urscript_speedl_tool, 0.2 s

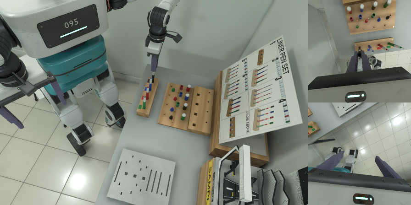R -318 555 319, 0 100 0, -75 0 -66, 128. L 50 670 652, 0 100 0, -24 0 -97, 14. Base. Camera 817, 6 83 56, 100 -7 0

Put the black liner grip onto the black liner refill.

speedl(in_tool([0.000, 0.000, 0.000, 0.00, 0.00, 0.00]), a=5) # right
rq_move(0) # right
speedl(in_tool([0.000, 0.000, 0.056, 0.00, 0.00, 0.00]), a=5) # left
rq_move(255) # left
set_base([0.000, 0.000, 0.00])
